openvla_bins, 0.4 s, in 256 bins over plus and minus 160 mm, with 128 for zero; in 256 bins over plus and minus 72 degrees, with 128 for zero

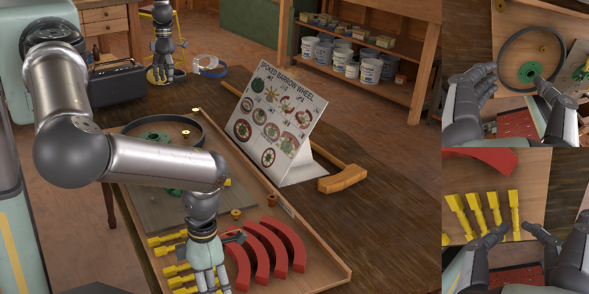R -36 304 1015, 1 87 49, 39 45 -81, 21, tips 0 -20 145, 23 102 129, 0 19 147, -23 98 133. L -202 -258 1726, 3 96 27, 43 23 -87, 64, tips 0 42 145, 23 -39 147, 0 -39 147, -23 -39 147. Base. Camera 1587, 0 -87 -49

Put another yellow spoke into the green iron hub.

128 128 130 128 128 128 43 128 128 128 128 128 128 128 128 128 128 128 128 128 128 128 128 128 128 130 128 128 128 128 128 128 128 128 128 128 128 128 128 128 128
